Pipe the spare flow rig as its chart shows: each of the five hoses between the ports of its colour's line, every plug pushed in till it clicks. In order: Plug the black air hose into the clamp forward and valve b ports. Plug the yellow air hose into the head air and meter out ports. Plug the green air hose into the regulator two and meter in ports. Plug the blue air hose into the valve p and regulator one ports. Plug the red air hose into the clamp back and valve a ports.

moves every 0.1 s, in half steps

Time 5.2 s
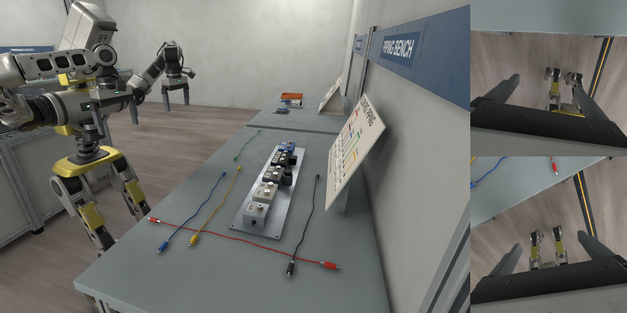C524 R404561437500600500448500415110e345516397 L433563517500600500448500414110e416507588

hold
hold
L504498501498500499500
L511494504496498501500
L518490508492498499500
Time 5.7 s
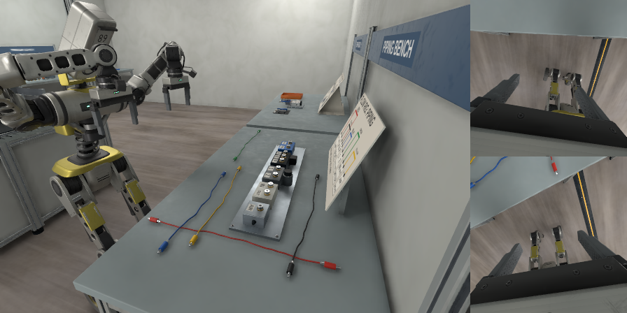C524 R404561437500600500448500415110e345516397 L435563518500600498449498414110e416508589

L525486512488498498500e490512524
L530482516486496498500e487514527
L536480518484496499500e488520532
L543480524479496500500e488530536
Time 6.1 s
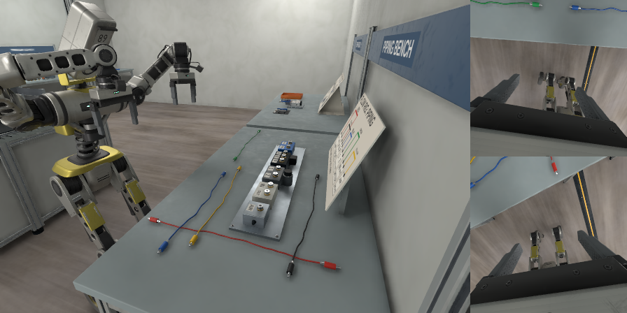C524 R404561437500600500448500415110e345516397 L442559522501599486451488414110e414511595

L547478530477496499500e487536540
L550480535476496496500e487542540
L555482539474496496500e489550541
L558488542470498496500e491558539
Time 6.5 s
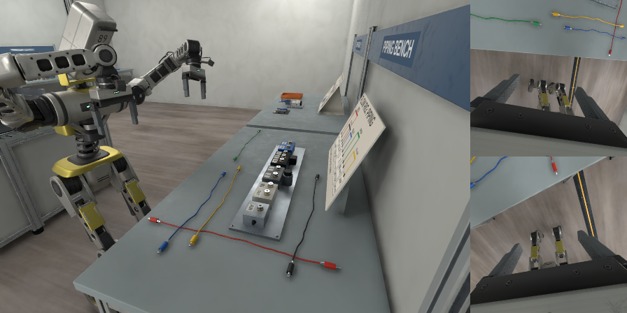C524 R404561437500600500448500415110e345516397 L453554530504594466453472416110e411521604

L557494544468500496500e495564536
L558502542468502496500e501572530
L559512538468504496500e505580523
L559524532468506496500e510586514
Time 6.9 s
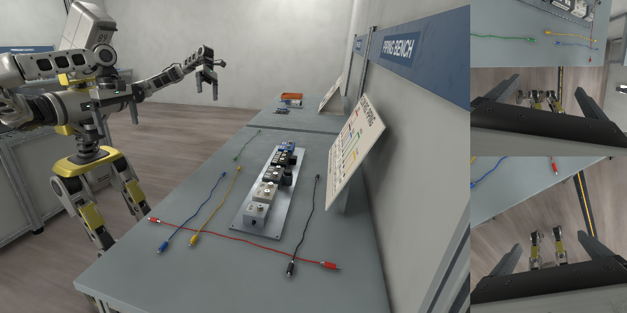C524 R404561437500600500448500415110e345516397 L466556539505582443450453428110e411537611

L558532521468508496500e521586500
Re498500499 L557542506468512494500e525584489
L554550488469516492500e532582479
L551552466471520491500e541580463
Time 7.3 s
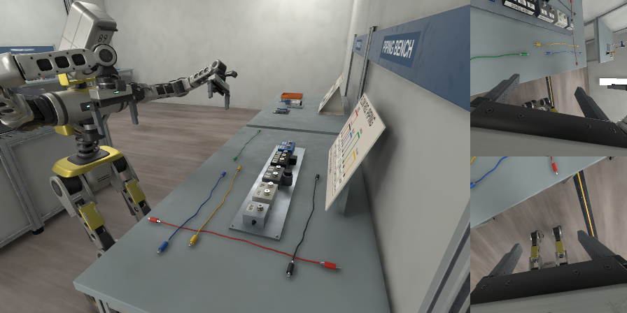C524 R404561437500600500448500415110e345516397 L478565539501565424440440447110e417556609

L545558445475524492500e548572448
L539556424478528489500e552560437
L531552405483530486500e556548426
L522546387486534485500e555536415
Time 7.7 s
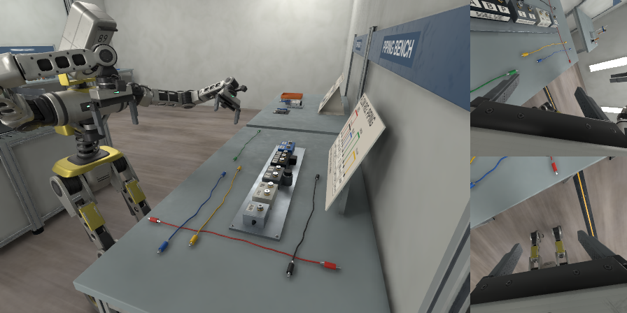C524 R404561437500600500448500415110e345516397 L486577520488553416426439472110e428570595

L511536375491538482500e556516407
L501526368495540477500e555498400
L491518365499542472500e548486396
L482512366504544468500e543470392
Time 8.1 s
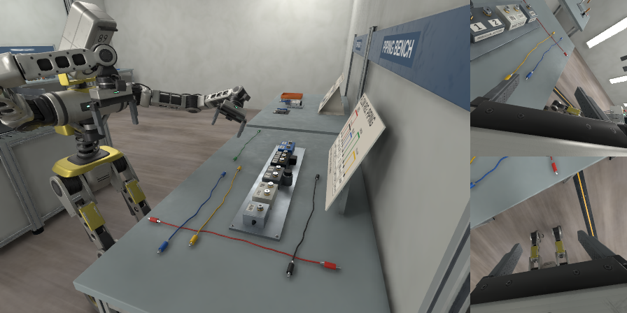C524 R404561437500600500448500415110e345516397 L486583491470555422412453501110e440571572

L474510374512546464500e535456392
L472512392517544461500e523450402
L473516415521542461500e513448414
L476520438526540460500e506450424
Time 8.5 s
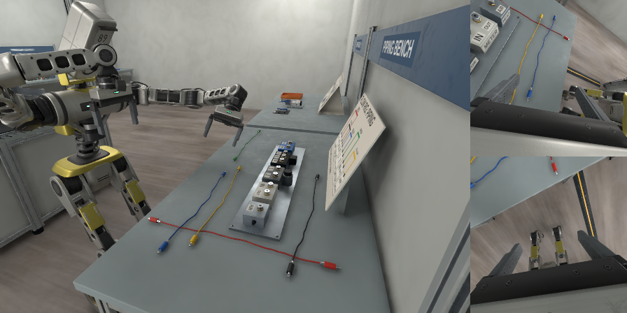C524 R404561437500600500448500415110e345516397 L480586469466574442406478528110e446560550

L483524457529538461500e499452432
Re498500499 L492524474531534464500e496452442
L500522487531532464500e494456448
L505516497533530464500e489458456
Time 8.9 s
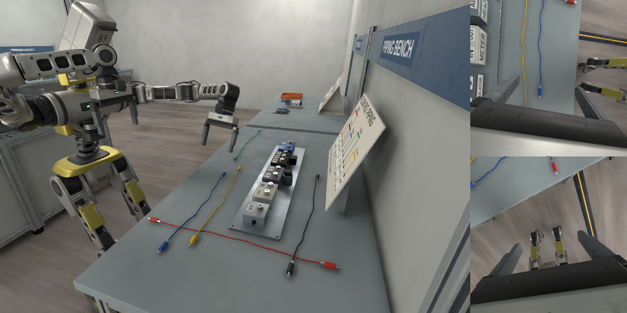C524 R404561437500600500448500415110e345516397 L478591464478593470413495549110e445550537

L511508504532526466500e488456460
L518500510531524468500e487462462
L521494513529524469500e488464465
L523488514528520473500e485466468
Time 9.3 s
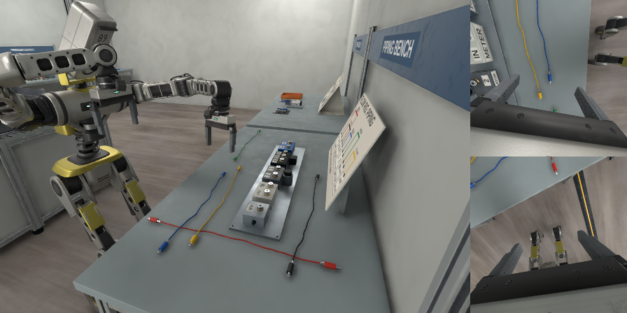C524 R404561437500600500448500415110e345516397 L482590466498600495424501564110e443541528

L525482514525518474500e486470470
L525478514524516476500e485474474
L525478514522512478500e487476477
L521476513519510481500e487476481
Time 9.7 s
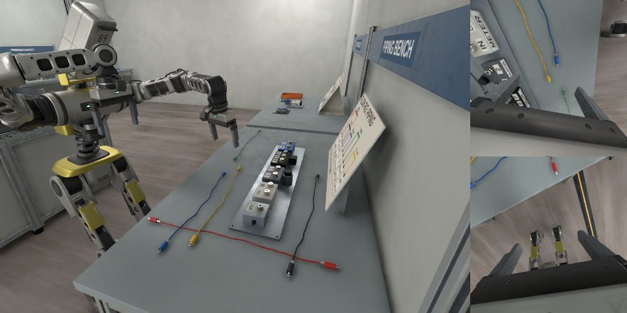C524 R404561437500600500448500415110e345516397 L488586469515598512431502573110e439535523

L519476512518510485500e486480485
L514478509514508488500e490486486
L512484508510504489500e494486492
L509488505507504492500
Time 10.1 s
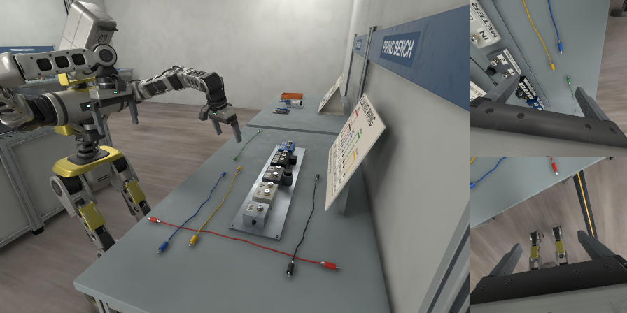C524 R404561437500600500448500415110e345516397 L491581471525595521435501576110e437532520

L505492504
L502498501503500499500
L500500500
hold
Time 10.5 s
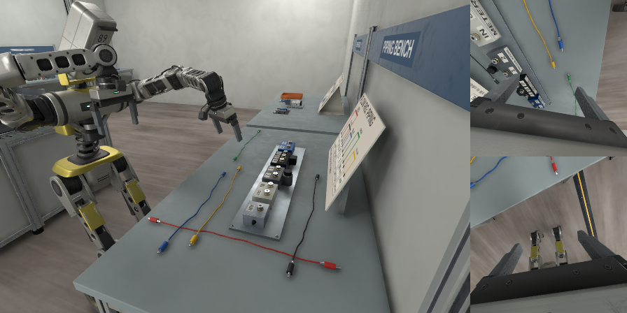C524 R404561437500600500448500415110e345516397 L491581471526594522436500577110e437531519

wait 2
R499500502
R502502507504502499500
R503504516508504501500
R503508524513506500500e501498503
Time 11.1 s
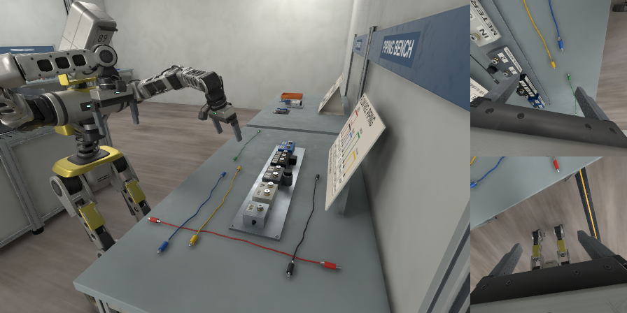C524 R404561439500600503447503415110e345517397 L491581471526594522436500577110e437531519

R503510535518508502500e501496503
R507508544525510502500e501498503
R508508553528514503500e503498503
R510506560533518502500e503498503
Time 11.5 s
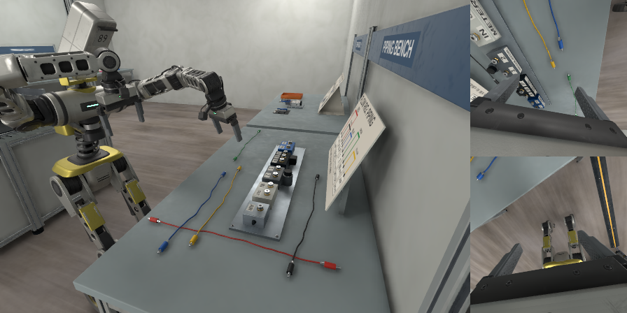C524 R405563448499598520440516422110e346516398 L491581471526594522436500577110e437531519

R513504565537524503500e503498503
R518500569540528507500e505500504 L500500500
R523494573545534510500e505500504
R530486571549540512500e505498504
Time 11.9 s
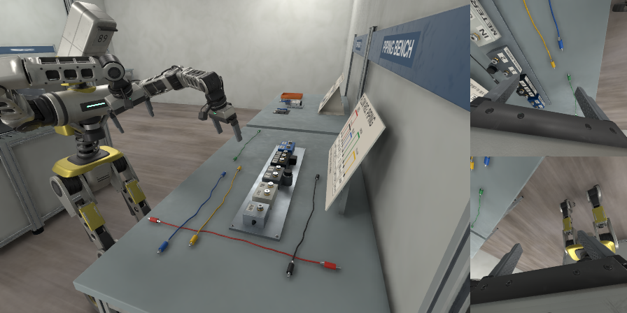C524 R409563464502587548424533444110e347515399 L491581472526594522436500577110e437531519

R539478567551546512500e503498503
R550474560551552517500e505498504
R562472548552560521500e505498504
R574472530553566524500e505498504
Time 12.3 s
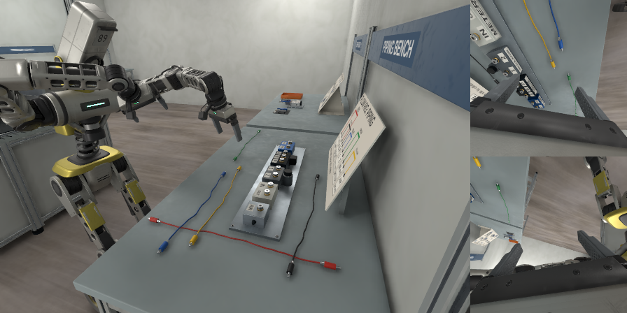C524 R420558477517565574406534492110e348515400 L491581471526594522436500577110e437531519

R585476509553572525500e505498504
R595482487552578527500e505500504
R598492463551582529500e504498506
R599506435548588532500e504496506
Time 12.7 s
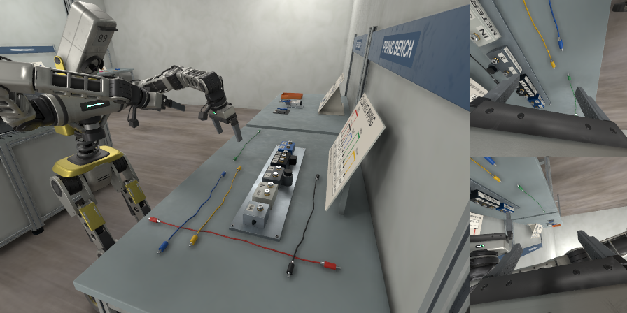C524 R440554475551541575416505554110e349514401 L491581472526594522436500577110e437531519

R595524407545592536500e504496506
R582542384543596535500
R565556363539600534500
R547560347536600533500e506498506
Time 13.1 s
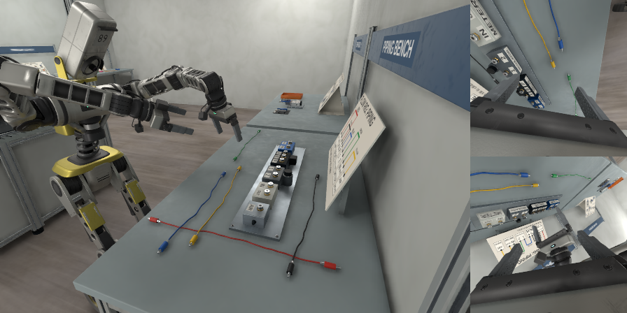C524 R458562450583540538476464590110e351514403 L491581471526594522436500577110e437531519

R533552334529600526500e509502505
R521538326521598519500e512508502
R512516325515594511500e515514501
R500502330511590510500e517518499
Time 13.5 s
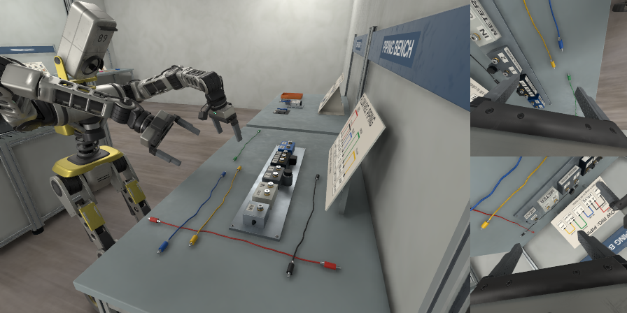C524 R464570413584551483545449573110e353515403 L491581471526594522436500577110e437531519

R486496342511584510500e517520499
R469498362515580513500e517522499
R452506383516574516500e517524499
R438514406519568519500e515522499
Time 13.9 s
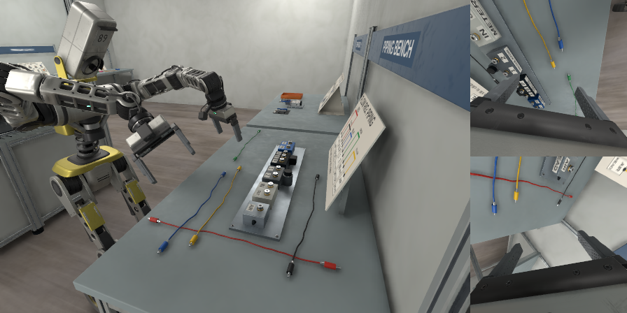C524 R457571383556562445582451528110e357520403 L491581471526594522436500577110e437531519

R431520427523562520500e515522499
R429524447524556523500e515520501
R431524467526550523500e515520501
R433522485527544521500
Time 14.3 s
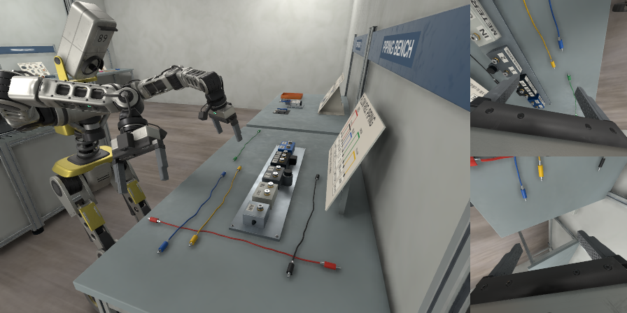C524 R442576371519580443592465481110e360524403 L491581471526594522436500577110e437531519

R439520495527538521500
R444516503525532521500
R451514509524526518500
R458510512522522516500
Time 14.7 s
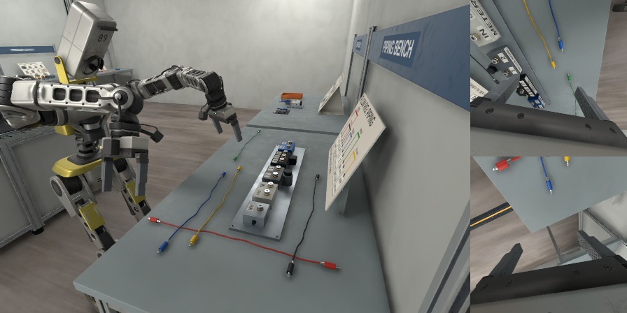C524 R429579371493590458587485454110e361527402 L491581471526594522436500577110e437531519

R467506510519518512500
R475504511515514511500
R480502508512510508500
R487502506507506504500
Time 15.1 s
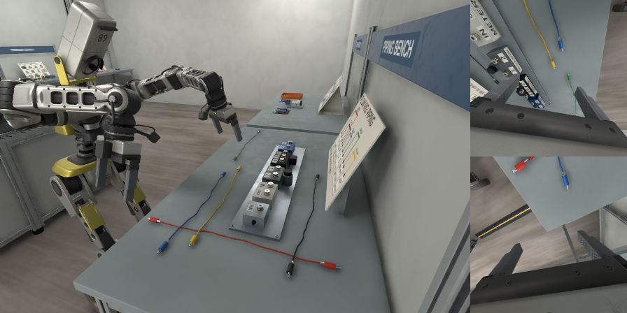C524 R423580373482594471582498443110e362529403 L491581471526594522436500577110e437531519

R493502502503502503500
hold
hold
hold
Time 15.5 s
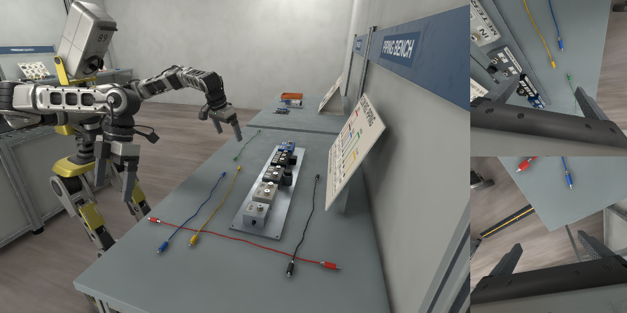C524 R422581374480594472582500442110e363530403 L491581471526594522436500577110e437531519

B504500501
B512500504
B523500507
B533500509
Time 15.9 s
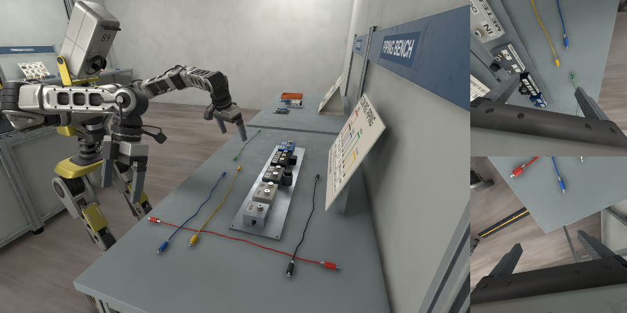C524 R430580371481594472583500444110e368530400 L497580470526594522435500576110e441531518

B542501512
B550501514
R502500501 B556501516
B561501518
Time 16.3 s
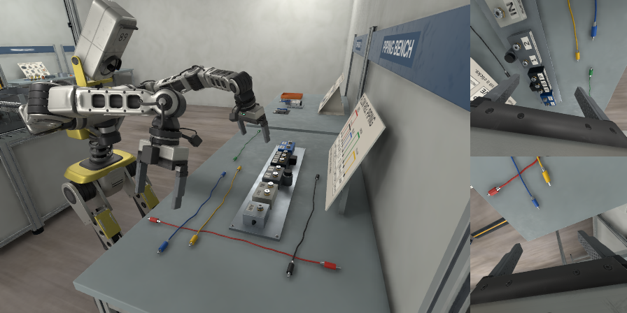C524 R456581365482594471585500447110e391530391 L519581466525594524431500573110e459531512

B564501519
B566501519
B566501519
B565501519
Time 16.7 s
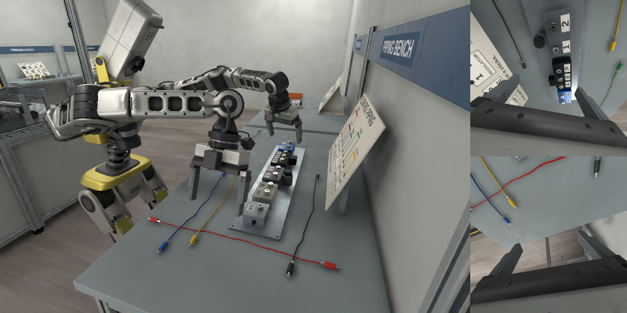C524 R490581358484594470588500452110e423530381 L547581463523594525427500568110e483531505

B562501518
B557501516
B551501515
B544500513
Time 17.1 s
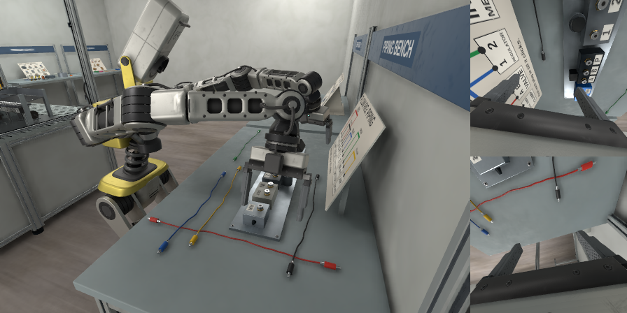C524 R519581353485594469590500457110e452530373 L570581462522594526424500565110e506531500

B536500510
B526500508
B516500505
hold
